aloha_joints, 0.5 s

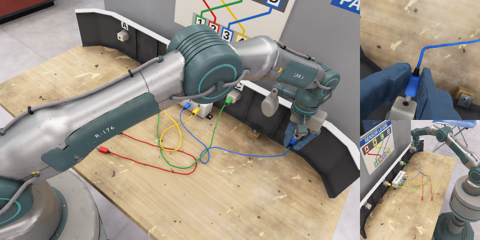R joints 28 63 52 -6 61 -25, 683 -376 939, 0 -11 -99, 1 99 -11, 15. Torso joints 243. Base. Camera 27 -359 1594, 57 35 -75, 60 -80 9
[0.493, 1.106, 0.915, -0.103, 1.065, -0.436, 0.16, 0.243, 0.000, 0.000, 0.000]

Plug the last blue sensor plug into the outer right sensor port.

[0.490, 1.130, 0.866, -0.103, 1.090, -0.437, 0.00, 0.243, 0.000, 0.000, 0.000]
